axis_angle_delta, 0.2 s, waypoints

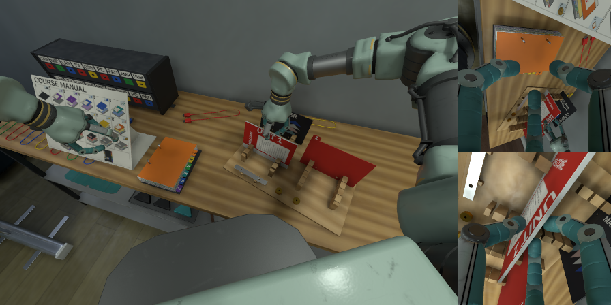R 531 -272 148, 1 1 -100, 67 -74 0, 24, tips 0 -20 146, 17 10 147, -17 10 146. L 546 254 234, 30 -34 -89, 94 25 23, 40, tips 0 28 147, 24 -14 146, -24 -14 146. Base. Head -13 52. Camera 100 -16 651, 60 -14 -79, -23 -97 0

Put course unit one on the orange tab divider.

right position: 0.0 -0.1 -0.4; rotation: -0.39 -0.74 -0.55 0.1; gripper: 2.4; thumb: 0.0 0.0 0.0; index: 0.1 0.0 -0.1; middle: 0.0 0.0 0.0
left position: 0.0 0.0 0.0; gripper: 4.0; index: 0.0 0.0 0.1; middle: 0.0 0.0 0.1
base: 0.0 0.0 0.0
